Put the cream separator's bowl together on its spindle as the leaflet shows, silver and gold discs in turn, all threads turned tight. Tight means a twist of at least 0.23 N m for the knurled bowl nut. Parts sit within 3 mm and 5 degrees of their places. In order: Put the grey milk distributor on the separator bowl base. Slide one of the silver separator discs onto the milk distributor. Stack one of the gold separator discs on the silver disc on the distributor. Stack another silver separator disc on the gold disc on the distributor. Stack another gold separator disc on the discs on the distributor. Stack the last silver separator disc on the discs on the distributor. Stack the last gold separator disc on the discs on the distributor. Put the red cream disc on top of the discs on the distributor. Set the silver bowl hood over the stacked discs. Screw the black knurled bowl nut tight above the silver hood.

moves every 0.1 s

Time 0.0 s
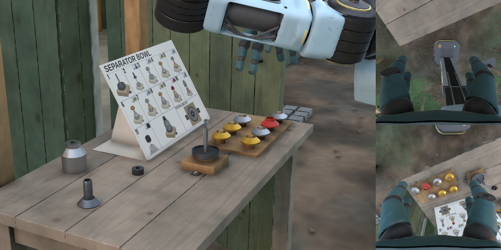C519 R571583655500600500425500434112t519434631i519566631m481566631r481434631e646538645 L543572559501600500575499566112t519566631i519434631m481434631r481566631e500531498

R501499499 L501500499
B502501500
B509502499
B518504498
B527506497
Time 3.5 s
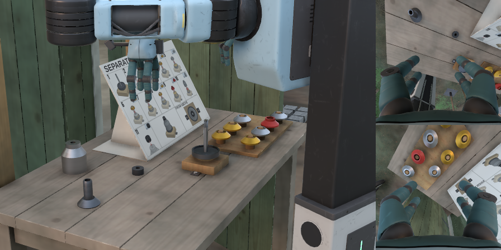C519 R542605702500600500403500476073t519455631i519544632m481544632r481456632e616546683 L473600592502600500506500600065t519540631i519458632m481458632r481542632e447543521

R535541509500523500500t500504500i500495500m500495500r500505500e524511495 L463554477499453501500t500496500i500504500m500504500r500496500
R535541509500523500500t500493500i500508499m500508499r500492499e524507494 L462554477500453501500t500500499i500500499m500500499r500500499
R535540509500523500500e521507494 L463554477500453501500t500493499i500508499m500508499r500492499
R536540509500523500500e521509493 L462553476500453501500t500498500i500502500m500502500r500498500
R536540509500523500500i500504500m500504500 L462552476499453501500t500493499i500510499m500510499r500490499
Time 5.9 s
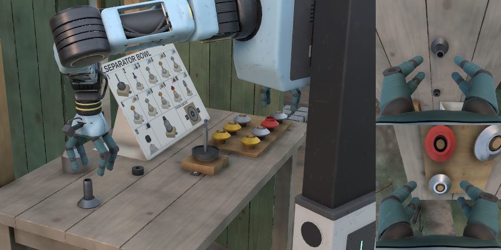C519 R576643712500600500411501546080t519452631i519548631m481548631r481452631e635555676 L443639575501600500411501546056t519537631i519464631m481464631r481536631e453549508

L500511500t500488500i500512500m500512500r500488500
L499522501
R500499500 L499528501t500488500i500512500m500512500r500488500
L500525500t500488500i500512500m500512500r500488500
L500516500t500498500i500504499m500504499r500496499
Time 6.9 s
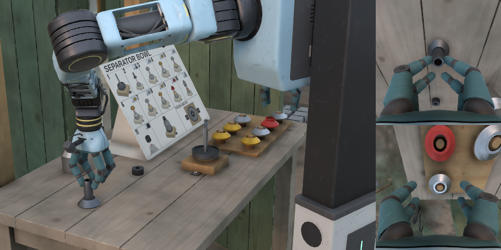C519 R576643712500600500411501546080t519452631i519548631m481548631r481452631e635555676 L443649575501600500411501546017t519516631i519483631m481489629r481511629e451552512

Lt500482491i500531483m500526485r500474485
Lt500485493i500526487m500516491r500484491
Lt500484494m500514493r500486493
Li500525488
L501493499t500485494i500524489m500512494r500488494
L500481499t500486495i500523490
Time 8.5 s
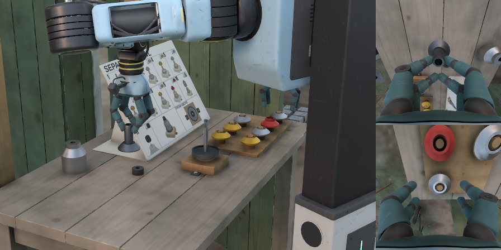C519 R576643712501600500411501546080t519452631i519548631m481548631r481452631e635555676 L469620596500600500411500546016t519516630i519484631m481494627r481506627e447548522

L552483539t500491497
L552484538i500516494
L552484539i500515494m500504498r500496498
L552484539t500492497i500514494e504496567
L552485539i500514495m500503499r500497499
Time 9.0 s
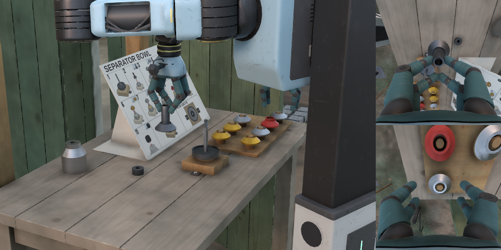C519 R576643712501600500411501546080t519452631i519548631m481548631r481452631e635555676 L491613613500600500411501546016t519517630i519484631m481494628r481506628e445548550

L552487538
L551490538
L549494536501500500500
L543499531t500493498i500513495m500503499
L533506524r500497499
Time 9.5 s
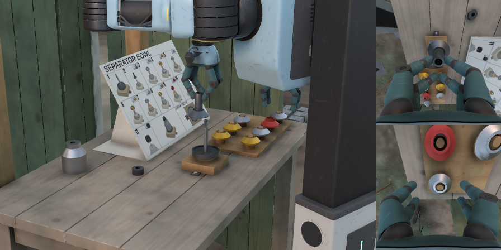C519 R577643712500600500411501546080t519452631i519548631m481548631r481452631e635555676 L512610629500600499411500546016t519517631i519484631m481493628r481507628e454548577

R500499498 L521508515m500502499r500498499
L510506507
hold
Lt500493498i500512495
Lm500501499r500499499
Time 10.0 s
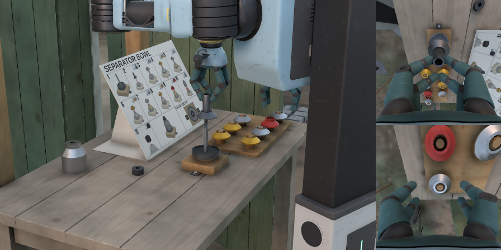C519 R576643712500600500411501546080t519452631i519548631m481548631r481452631e636555676 L516612632501600500411500546017t519517631i519484631m481493628r481507628e458549582

hold
hold
Li500512495m500503499r500497499
Lt500492497i500513495
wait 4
L499500498
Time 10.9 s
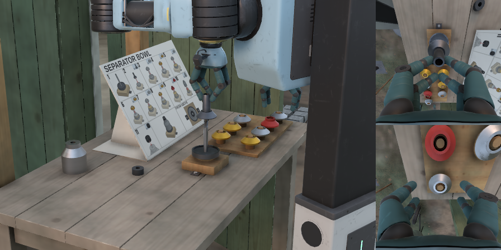C519 R577643712500600500411501546080t519452631i519548631m481548631r481452631e636555676 L516612632501600500411500546016t519517631i519485631m481493628r481507628e458549582

hold
hold
hold
R498510499t500506500i500494500m500494500r500506500 L499501499
R497521500t500512500i500488500m500488500r500513500 L499503499
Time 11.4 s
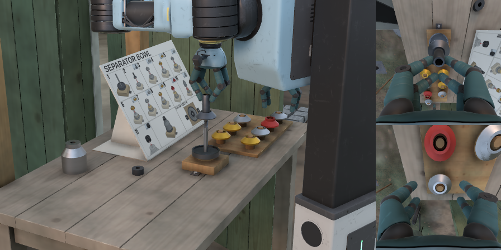C519 R576645712500600500411501546074t519455631i519545631m481545631r481455631e635555676 L515613632501600500411500546016t519517631i519485631m481493628r481507628e457550582

R497526500t500512500i500488500m500488500 L499508499
R498523500t500512500i500488500m500488500r500512500 L499512499
R499515499t500507500i500493500m500493500r500507500 L500517499
Rt500507499i500488499m500488499r500512499 L501522498
Rt500504500i500496500m500496500r500504500 L501528498
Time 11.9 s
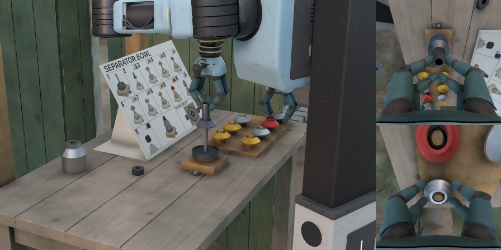C519 R576653712500600499411501546044t519470631i519530631m481530631r481470631e631559677 L515620632501600500411501546016t519517631i519485631m481493628r481507628e458552582

Rt500508499i500489498m500489498r500510498 L500532498
Rt500514497i500481495m500481495r500519495 L500535498
Rt500515496i500477493m500477493r500523493 L500535499e505515502
Rt500512497i500481495m500481495r500518495 L500532499e504511502
Rt500509498i500485497m500485497r500514497 L500526498
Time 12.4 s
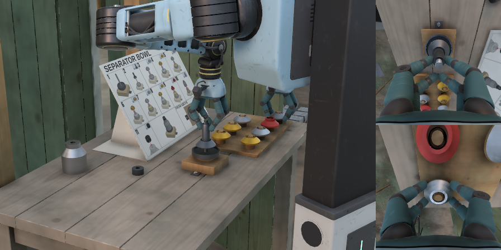C519 R576653712500600500411501546040t519472631i519529631m481529631r481472630e631559677 L515634632501600500411501546016t519517631i519485631m481493628r481507628e460559583

Rt500507499i500488498m500488498r500511498 L500516498
Rt500505499i500490498m500490498r500509498
Ri500491498m500491498r500508499
Rt499504499i500492498m500492498r500507499
Rm500493498
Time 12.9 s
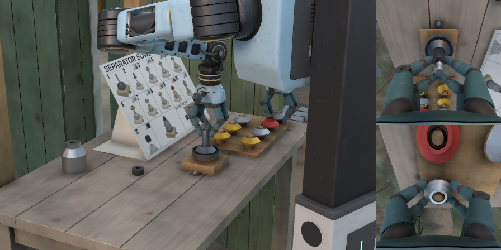C519 R576653712500600500411501546041t519471631i519529631m481529631r481471631e631559677 L515637632501600500411500546016t519517631i519485631m481493628r481507628e460560583

Rm500492498
Rt500506499i500490498m500490498r500509498
Rt500507499i500489498m500489498r500511498
Rt500508498i500488497m500488497r500512497
hold
R499498498t500507499i500489498m500489498r500511498
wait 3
R500486498t499506499i500491498m500491498r500509498 L500500498t500494498i500510496
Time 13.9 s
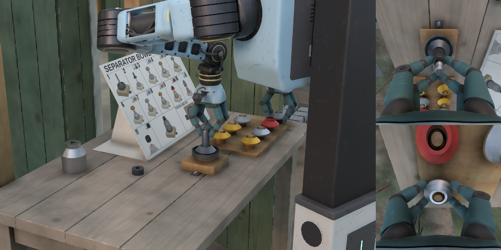C519 R575653712500600500411501546041t519472631i519529631m481529631r481472631e631559677 L515637632501600500411500546016t519517631i519485631m481493628r481507628e460560583

R500472498t499505499r500508498 L500501498t500498500i500504499m500501500r500499500
R497456495i500492498m500492498 L500500498t500501500i500499500m500499500r500501500
R494448490t500505499 L500496498t500503500i500497500m500497500r500503500
R484451477500500500500t500506499i500491498m500491498r500509498e507485499 L499482498t500505500i500495500m500495500r500505500
R475459465i500489498m500489498r500510498e502487501 L498466499t500517500i500483500m500479502r500521502
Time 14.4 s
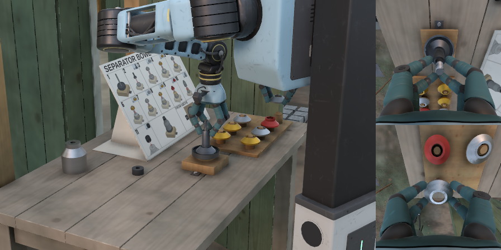C519 R573636709500600500411500546041t519472631i519529631m481529631r481472631e637554676 L515636632501600500411501546023t519521631i519482631m481491628r481509628e460560583

R466472454t500507499 L492453498t500522500i500477500m500470503r500530503
R462482448 L484450497t500517500m500473502r500527502
R460489444 L465463495r500517501
R459491444 L448481493t500502500i500495500m500492500r500508500
R459492444t500506498i500491498m500491498r500509498 L436497491m500496500r500504500
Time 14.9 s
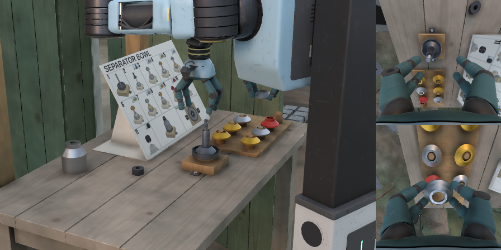C519 R558628688500600500411500546041t519472631i519529631m481529631r481472631e630553678 L505619631501600501411500546066t519541631i519460631m481461631r481539631e453551576

R459491444e463504511 L432504490
R460491444t499505499e459504510 L431507490
R461492444t499506499i500489498m500490498r500510498e453505508 L431508491
R461492444t499508498i500487497m500488497r500512497e450505506 L431509491
R461492444m500487497 L431509491
